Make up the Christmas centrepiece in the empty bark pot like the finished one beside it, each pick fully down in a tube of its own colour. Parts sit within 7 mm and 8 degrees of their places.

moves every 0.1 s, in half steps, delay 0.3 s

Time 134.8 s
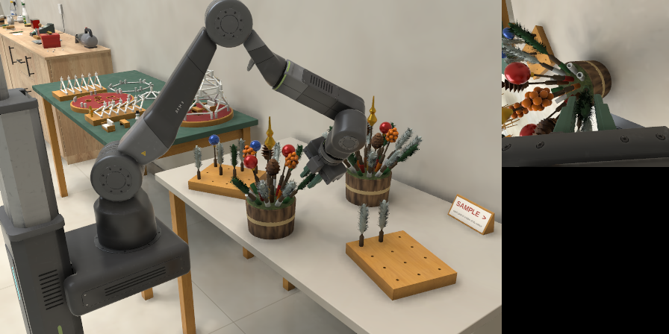C523 R534643563464577553551564442025e486534537

hold
hold
hold
hold
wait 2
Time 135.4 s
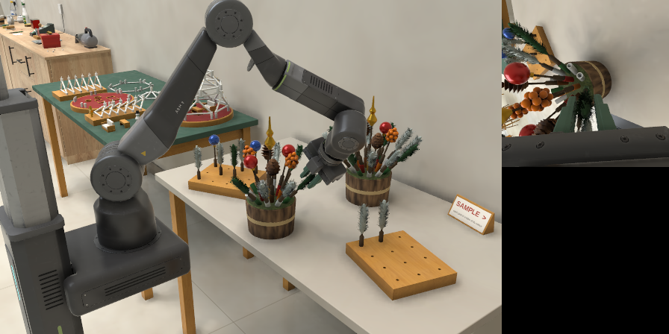C523 R534643563464576554550564442030e486534537

hold
hold
hold
R509476489
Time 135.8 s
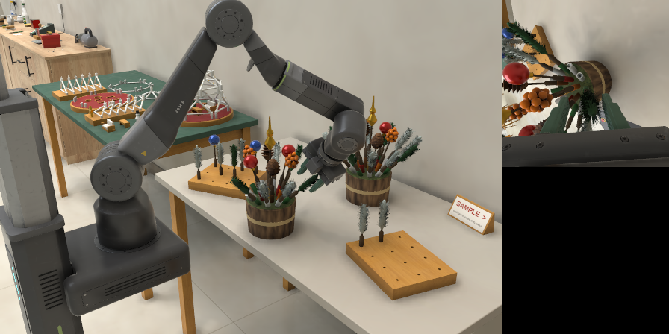C523 R534643563464577554551564442048e486534537

R526456476498500499500
R542444465491500490500
R553440460484500482491
R561446460478500475500
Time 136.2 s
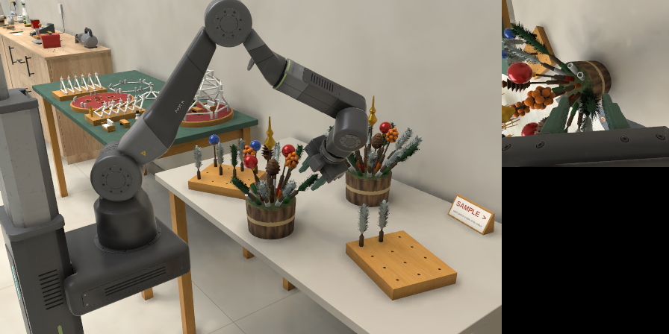C523 R536640561464577553551564442048e486534537

R564462463478500473500
R567478464478500473500
R567494464478500473500
R562518470476500474500
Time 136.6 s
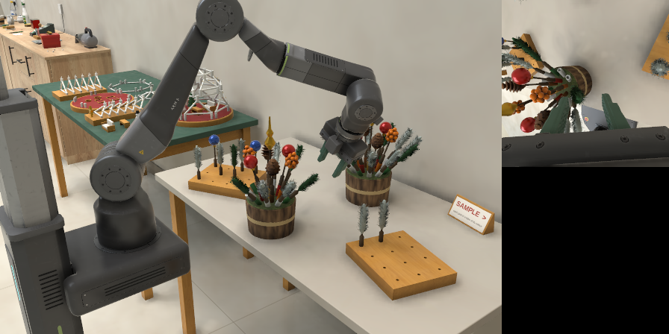C523 R549628552476587543559548435048e482530535

R555540474475500472500
R540562480478500473500
R525572486480500474500
R512564492484500480500
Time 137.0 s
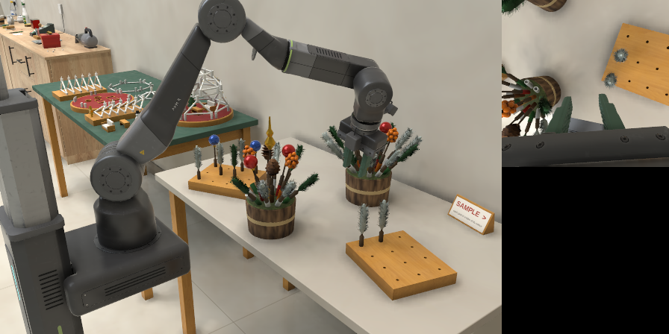C523 R564630545495596526566523429039e483531536

R501548498490500486500
R498526501
hold
hold
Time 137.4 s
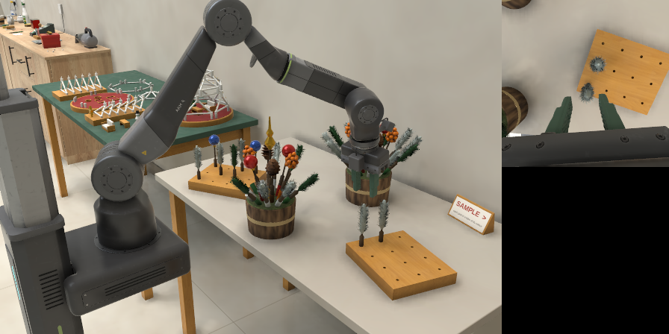C523 R569644542511599513568502427039e485534539

hold
R496534499498500499500
R496566499
R498568499
R496552499500502500486
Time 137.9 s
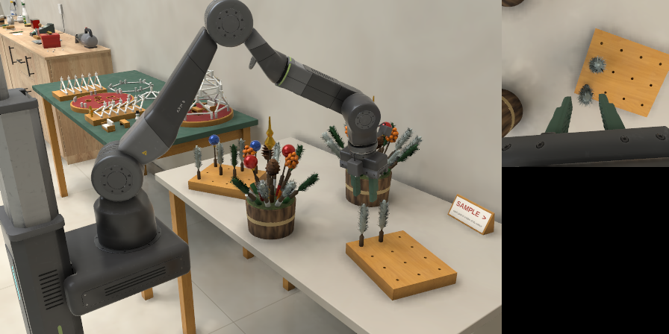C523 R569647542513598512568500427039e487535540

R496532499
R498514501
hold
hold
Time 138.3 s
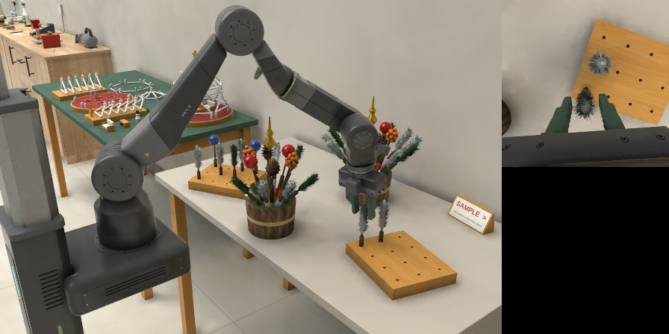C523 R569661542512599511568500427039e493540541

hold
hold
hold
hold
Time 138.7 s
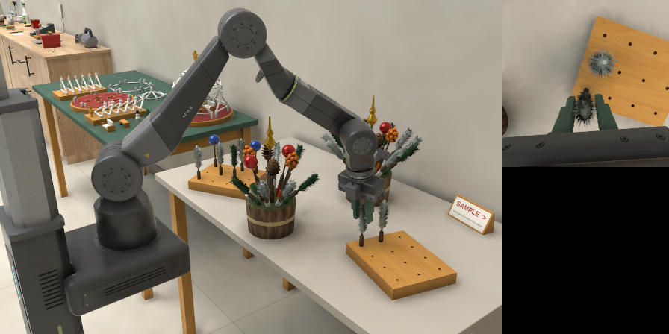C523 R569662542513599511568500426027e493541541

R498470501500500500497
R497438503501500502500
R494416514503500512500
R491408527504500522500
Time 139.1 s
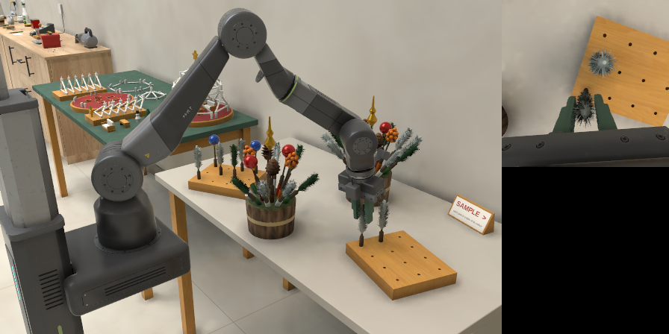C523 R569661542512599511568500426026e493541541

R486414544504500530500
R477430557506500536500
R470448563509498537500
R468458563509498537500
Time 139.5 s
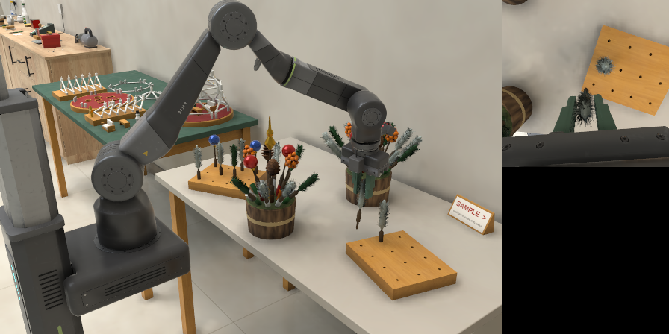C523 R567641547498599514567512426025e488536542

R462468565509500537500
R457478568507500538500
R449492569506500536500
R442506567507500531500
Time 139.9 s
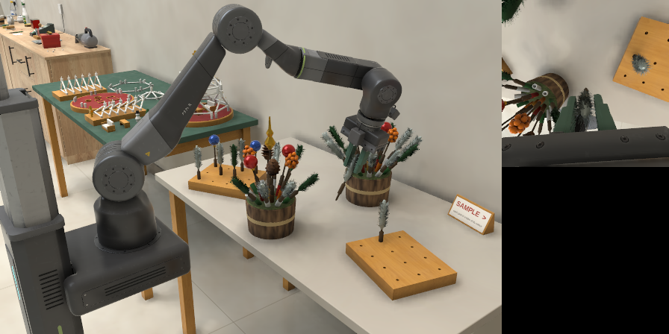C523 R562632560474595519562531428025e491539545

R449518546506500521500
R465524523504500513500
R481516507
hold
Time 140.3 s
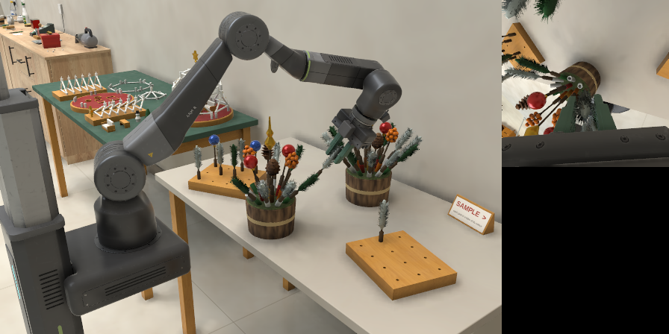C523 R551631574452584523552549430025e494544551

hold
hold
R486512502
R476526503
R474526505
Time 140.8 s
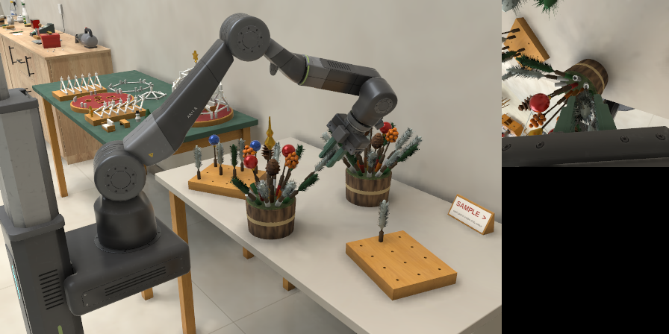C523 R548634576448582524550552430025e495545553

R476524505
R476524503
R478524502
R486514502
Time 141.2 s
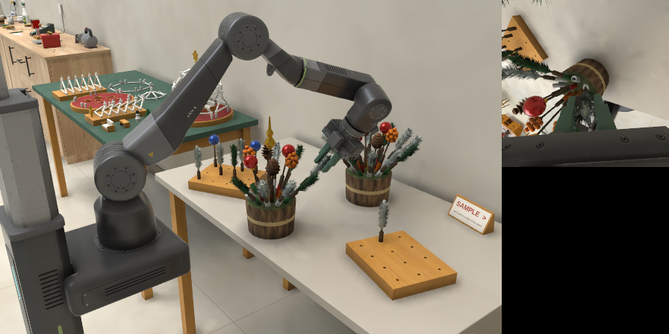C523 R544640576448582524550552430025e494544553

hold
hold
R496502501500500500523
hold
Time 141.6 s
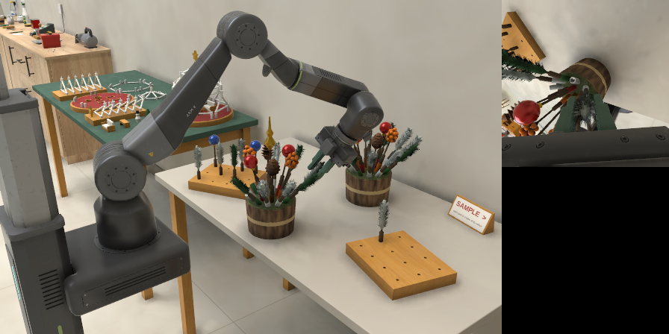C523 R540643577448582524550552430025e493543554

hold
hold
hold
hold
hold
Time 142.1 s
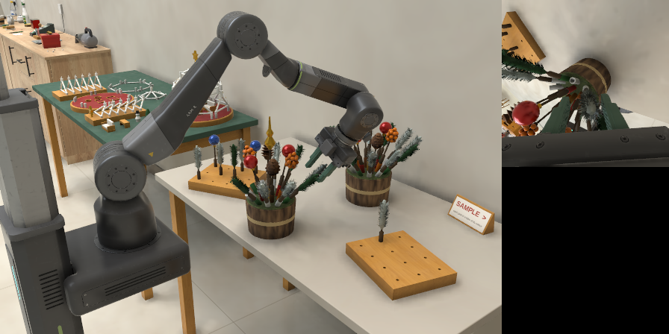C523 R540644577448582524550552430048e493544554

hold
R513476496
R533456493499500498500
R553446483499502488500
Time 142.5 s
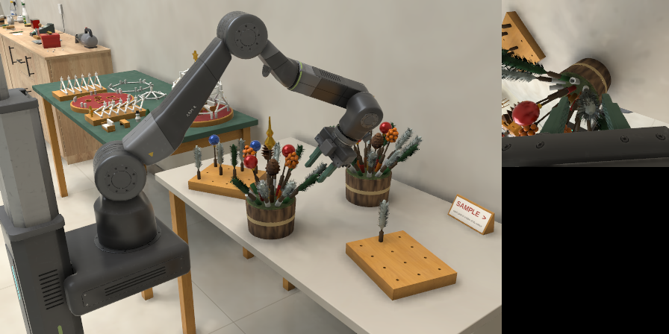C523 R540644577448582524550552430048e493544554

R565442473500502477491
R566448462500502471500
R566462454501502466500
R565474450500502465500
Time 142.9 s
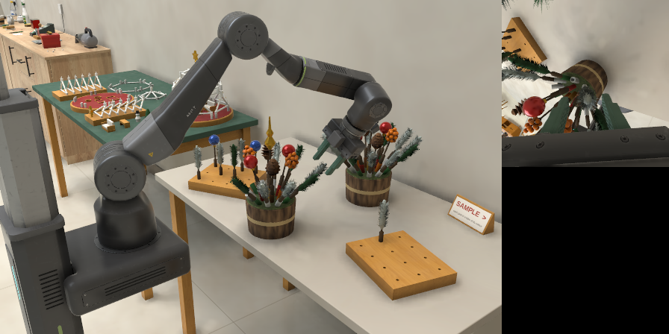C523 R550635574454585524552548430048e493542551

R562484449498502463500
R558494448498502463500
R555504447500502465500
R553520447498502465500
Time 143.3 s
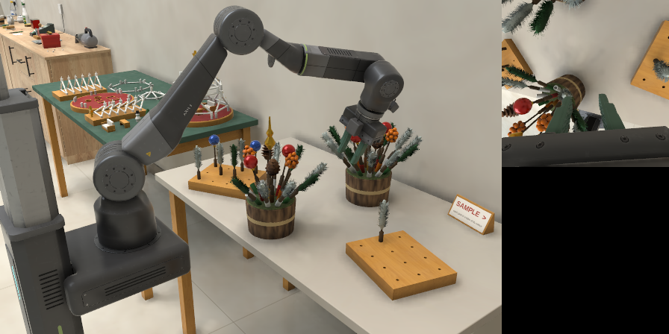C523 R565627564477594524562534429039e490539546

R551538452498502465500
R539556464498502465500
R528570475499502469500
R513562488500502477500
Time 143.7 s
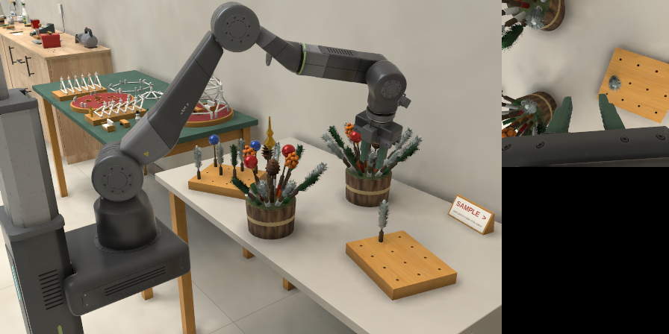C523 R578630552503597524567515428039e490537540

R503546497499502484500
R498522501
hold
hold
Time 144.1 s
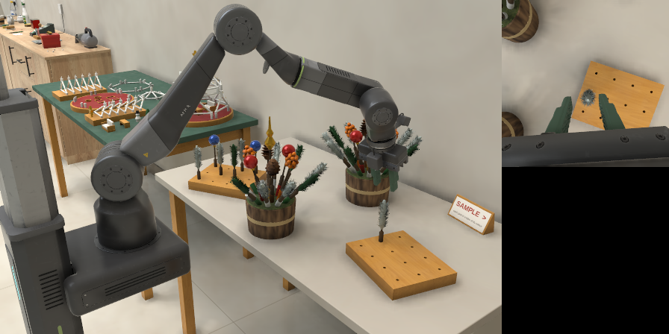C523 R584643547521595523568503427039e491539539

R498534501
R498566501500498500500
R498568501
R498550499499500498486
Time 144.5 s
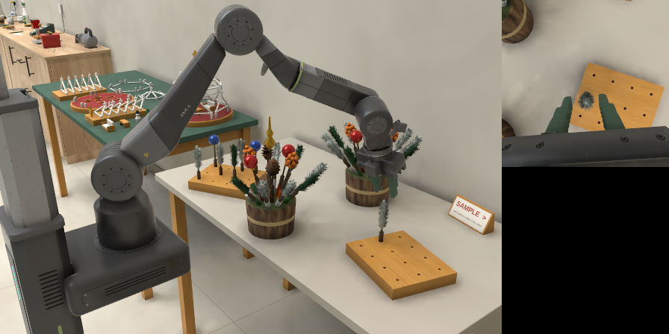C523 R584646547525594523568500427039e493540540

R496532499
R496514501
R498504501
hold
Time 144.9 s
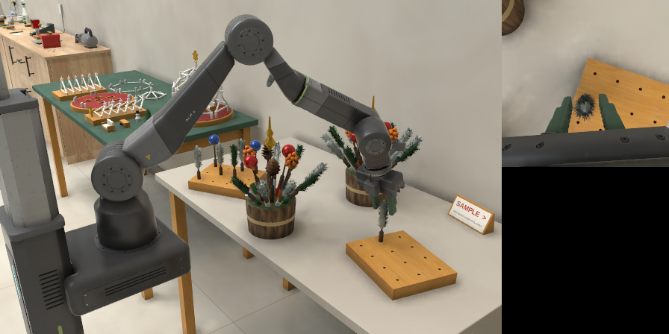C523 R584659547525594523568500427039e497545540

hold
hold
hold
hold
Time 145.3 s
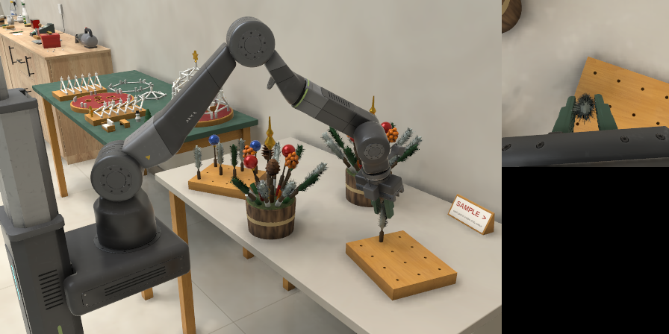C523 R584661547525594523568500427026e498546540

R496474501500500500497
R495444504501500502500
R490420517498500507500
R481416537494500516500
R471422558492500521500
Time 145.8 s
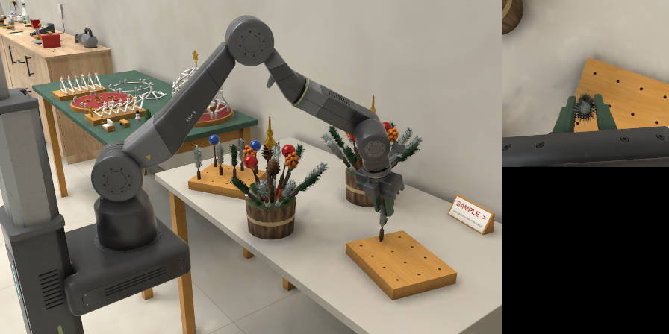C523 R584658547525594523568500427026e497545540

R462436569491500526500
R456448577490500530500
R451458583489500532500
R446466586489500532500
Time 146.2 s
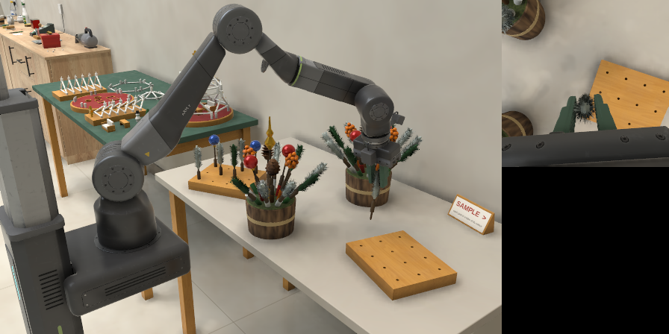C523 R579641557513597519568505427025e491539544

R444472587489500532500
R439480586489500532500
R434490583490500532500
R430500574493500527500
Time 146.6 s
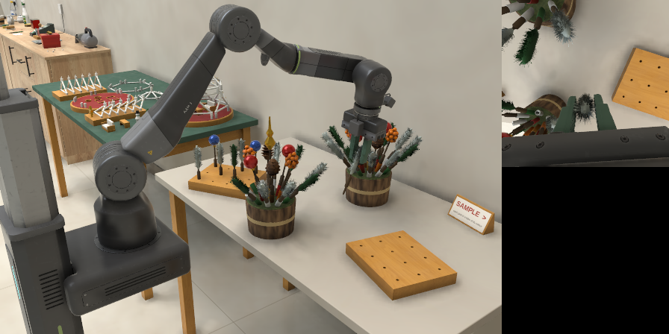C523 R568632575489599510565515426025e489540554

R430510560494500523500
R443518535494500516500
R462522513496500509500
R480516502
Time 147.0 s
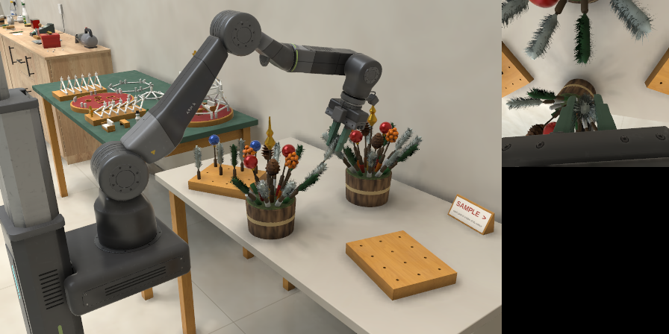C523 R554631593467594503561523424025e489544565

R494504500501500502500
hold
hold
hold
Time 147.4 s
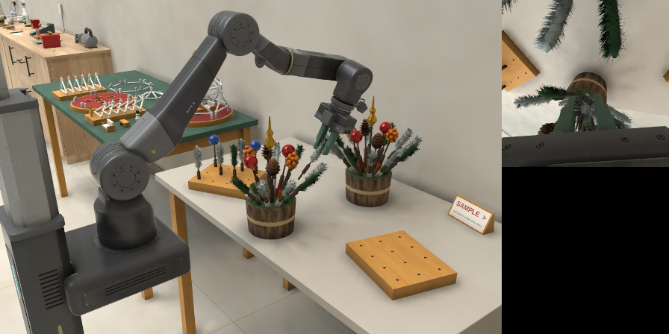C523 R547635596461592500559525424025e488545569

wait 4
R488512493
R476524488
R474524491
R477522492
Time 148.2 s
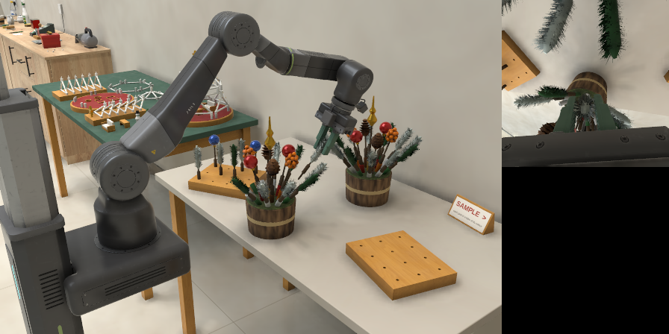C523 R547635596461592500559526424025e488545569

R477526492
R479526492
R486514496
hold
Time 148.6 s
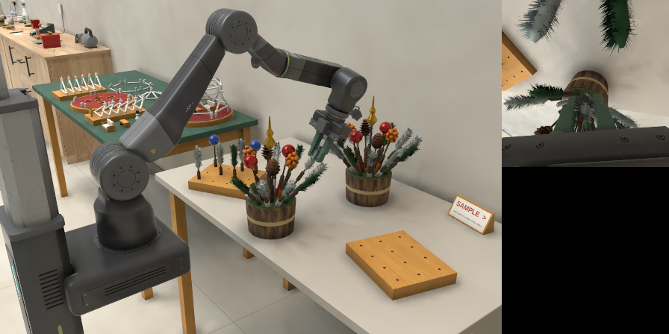C523 R543640594461592501559526424025e487543568

hold
R496500499500500500523
hold
hold
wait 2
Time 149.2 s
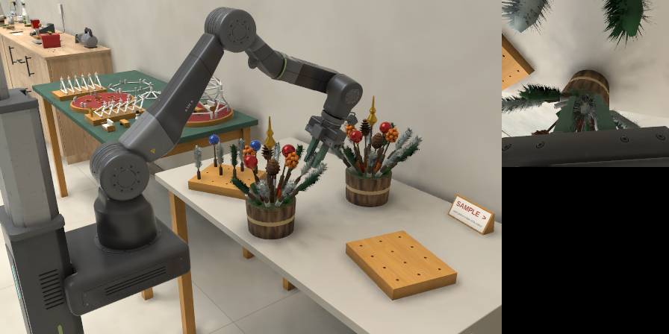C523 R540644593461592501559526424025e486542568

hold
hold
hold
R514478504
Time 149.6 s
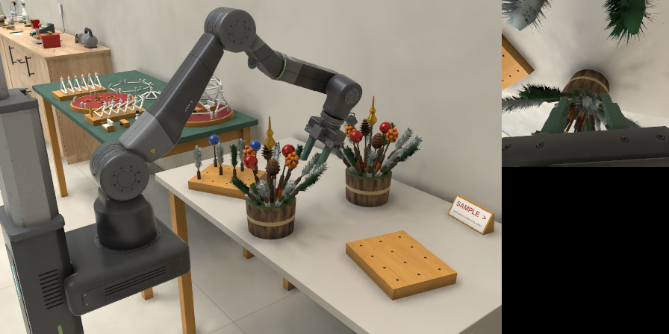C523 R540644593461592501559526424048e486542568

R531456512502498499500
R537440527503492497500
R531430543505484494492
R505436561509476493500
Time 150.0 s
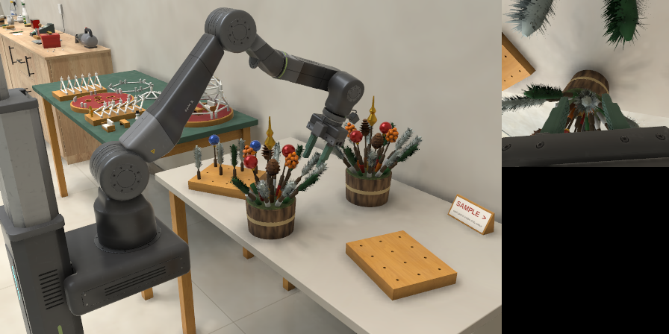C523 R542640594461592501560526424048e486543568

R478448575510472491500
R459462581510470491500
R448476579510468491500
R444486574512468490500
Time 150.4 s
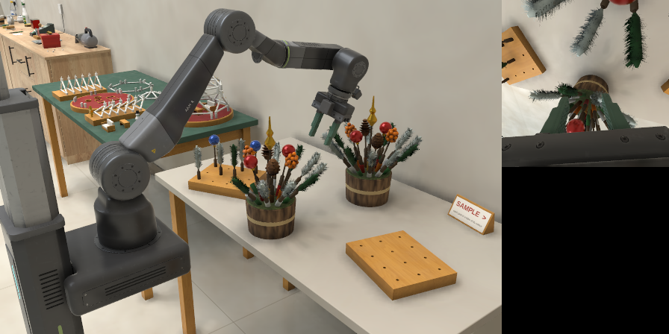C523 R545626607466594500573526437040e483542573

R443492570512468490500
R444496566512470490500
R444498564512470492500
R442500560512468492500
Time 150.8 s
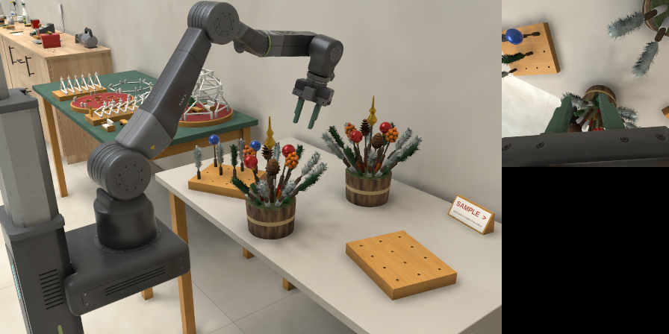C523 R535622622472596500586525456040e475539577

R442502560512468490500
R442504560512468490500
R442508560510468491500
R442512560510470491500
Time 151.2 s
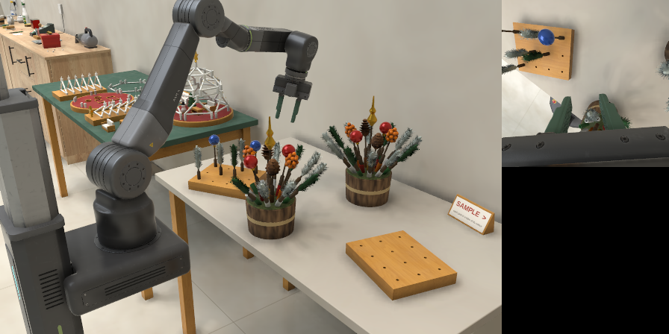C523 R522623637478598502596522481040e466535581

R441514561512470490500
R439518561512468490500
R437524562512468492500
R435534562512470492500
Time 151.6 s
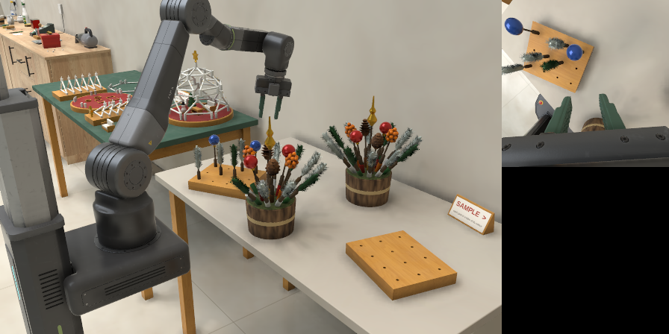C523 R508625653486599506599514509040e456534587

R438542559510470491500
R446554551510472491500
R458562541509478493500
R475558522507484496500
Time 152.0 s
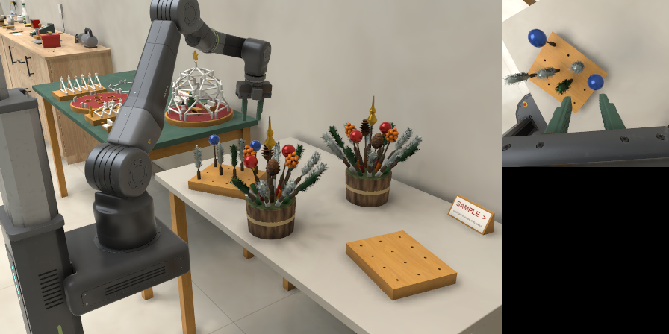C523 R495632665489599511595507531040e450534591

R490542509506490498500
R498520501502494499500
R499504498
hold
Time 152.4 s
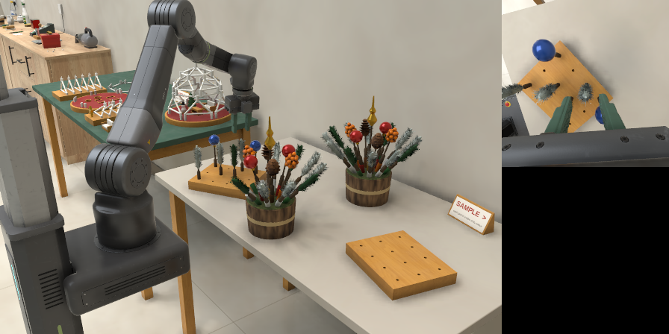C523 R488645673492599515589501546040e447539598

R499498496
hold
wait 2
R501498496
hold
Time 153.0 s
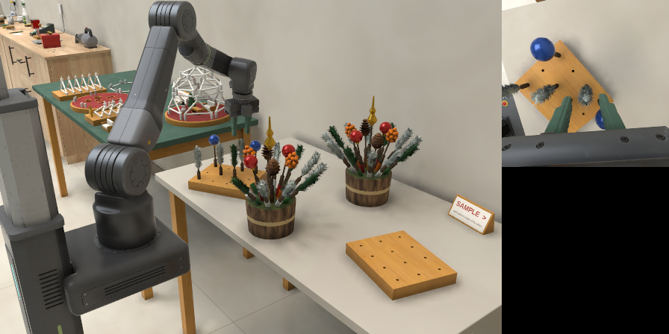C523 R488646673492599515588500547040e447540599

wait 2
R499530498502500499500
R499560498
R501564498
R501548496502502499485
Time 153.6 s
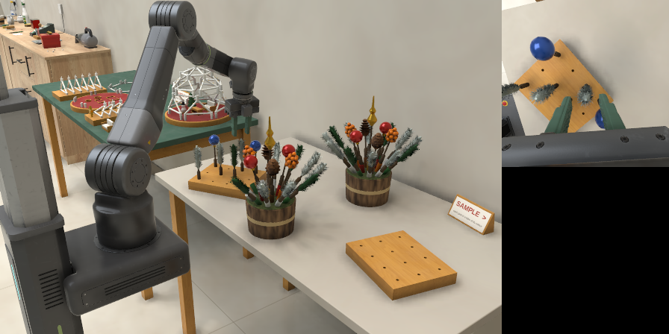C523 R488647673492599515588500547040e447540599

R499530496
R499512498500500500500
R499504498
hold
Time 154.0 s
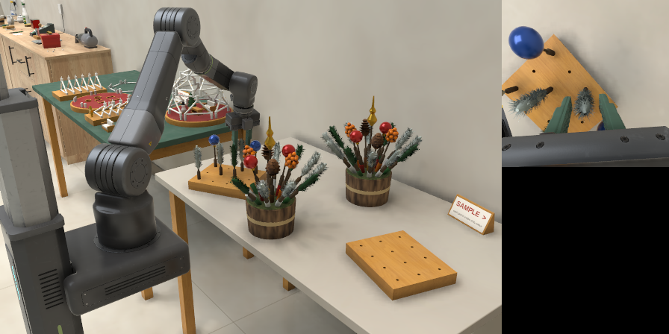C523 R488659673492598516588500547040e449545604

hold
hold
hold
hold
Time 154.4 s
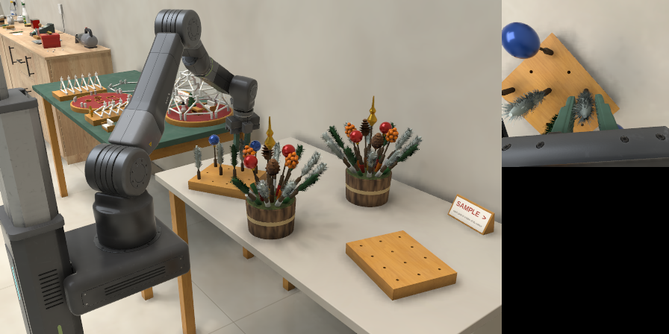C523 R488661673492598516588500547027e450546604

R499470498500500500497
R499438496
R498412494493496498500
R501402487484494496500
R505404465476492495500
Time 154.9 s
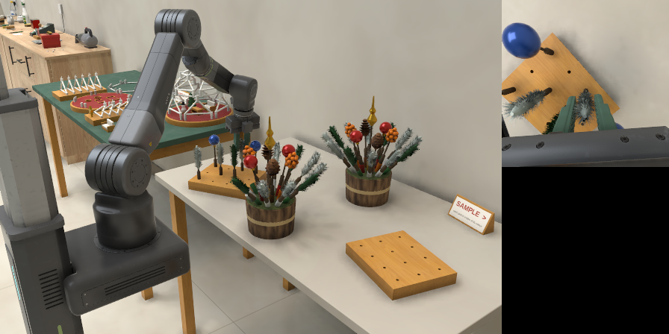C523 R488659673492598515589500547026e449545604

R508412441471490494500
R511430424469488494500
R514450413467488495500
R517470406465488493500
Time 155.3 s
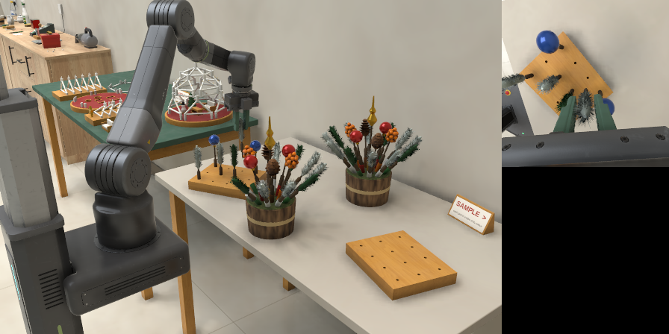C523 R488639670494600504587503550025e446538598

R515482400465488493500
R513496394465488493500
R517506391467488493500
R517520393471488494500
